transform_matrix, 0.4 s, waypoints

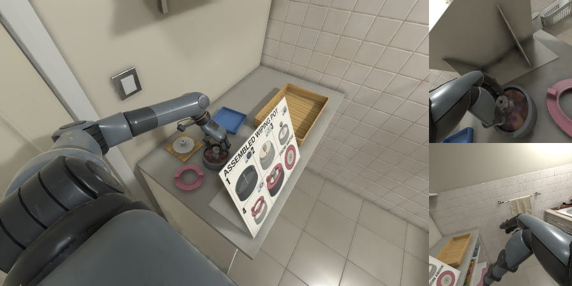R 485 -294 379, 45 65 -61, 88 -44 18, 96, tips 17 -13 122, 29 106 124, 6 107 125, -18 107 121. L 509 349 76, 2 1 -100, -26 96 0, 36, tips 17 -21 123, 26 -73 125, 6 -73 124, -13 -40 66. Base. Head 38 49. Camera 111 48 695, 51 40 -76, 61 -79 0
right matrix: 0.151 0.879 0.453 0.485 0.615 -0.442 0.653 -0.294 0.774 0.179 -0.607 0.379; gripper: 0.096; thumb: 0.017 -0.013 0.122; index: 0.029 0.106 0.124; middle: 0.006 0.107 0.125; ring: -0.018 0.107 0.121
left matrix: -0.964 -0.264 0.016 0.509 -0.264 0.965 0.008 0.349 -0.018 0.003 -1.000 0.076; gripper: 0.036; thumb: 0.017 -0.021 0.123; index: 0.026 -0.073 0.125; middle: 0.006 -0.073 0.124; ring: -0.013 -0.040 0.066
base: 0.000 0.000 0.000
head: 0.659 0.862

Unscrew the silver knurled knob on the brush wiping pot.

right matrix: 0.151 0.879 0.452 0.485 0.614 -0.442 0.654 -0.295 0.774 0.179 -0.607 0.379
left matrix: -0.860 0.510 0.014 0.509 0.510 0.860 0.005 0.348 -0.009 0.011 -1.000 0.077; gripper: 0.037; thumb: 0.017 -0.020 0.123; index: 0.026 -0.074 0.125
